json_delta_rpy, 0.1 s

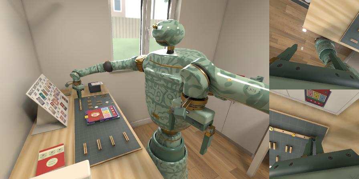R 473 -656 34, 0 0 -100, 33 -94 0, 11. L 336 319 250, -1 0 -100, -1 -100 0, 110. Base. Camera 661 496 555, -52 -76 -39, -83 56 1

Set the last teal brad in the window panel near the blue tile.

{"right": {"position": {"x": 0.0, "y": 0.9, "z": 8.8}, "grip": 0.08}}
